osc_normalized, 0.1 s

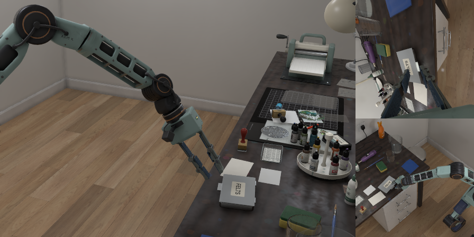R 436 -567 79, 7 -58 -81, -14 80 -58, 34. Camera -649 -816 721, 87 29 -40, 33 -94 4

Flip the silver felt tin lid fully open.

[0.001, -0.001, -0.004, 0.000, 0.000, 0.000, 0.50]
